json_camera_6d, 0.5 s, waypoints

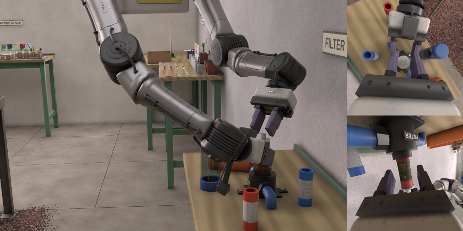R 204 97 1099, 57 25 78, -78 -12 61, 53. L 217 29 1101, -43 83 -36, -77 -12 63, 30. Camera 445, -2 -98 -22
{"right": {"position": [0.204, 0.097, 1.099], "rotation": [-0.247, 0.960, -0.130, -0.784, -0.119, 0.609], "gripper": 0.053}, "left": {"position": [0.217, 0.029, 1.101], "rotation": [-0.475, -0.544, -0.691, -0.770, -0.122, 0.626], "gripper": 0.030}}

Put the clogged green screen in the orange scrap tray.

{"right": {"position": [0.220, 0.099, 1.118], "rotation": [-0.227, 0.970, -0.091, -0.774, -0.123, 0.621], "gripper": 0.052}, "left": {"position": [0.215, 0.035, 1.100], "rotation": [-0.476, -0.543, -0.691, -0.770, -0.122, 0.627], "gripper": 0.000}}
